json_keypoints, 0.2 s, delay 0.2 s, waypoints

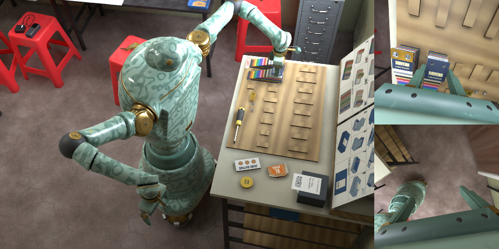R 317 -474 228, 0 0 -100, 0 -100 0, 110. L 384 492 81, 0 0 -100, 29 -96 0, 51. Base. Camera 871 -901 1701, -36 45 -82, 85 51 -9
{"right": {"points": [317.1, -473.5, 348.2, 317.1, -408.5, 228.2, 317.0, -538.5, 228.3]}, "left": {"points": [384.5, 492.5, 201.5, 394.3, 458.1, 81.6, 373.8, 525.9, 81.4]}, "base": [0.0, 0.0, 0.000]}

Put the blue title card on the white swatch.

{"right": {"points": [316.9, -473.9, 348.1, 316.9, -408.9, 228.1, 316.9, -538.9, 228.1]}, "left": {"points": [385.1, 493.9, 197.0, 393.7, 464.8, 76.9, 375.9, 523.9, 77.1]}, "base": [0.0, -0.1, 0.000]}
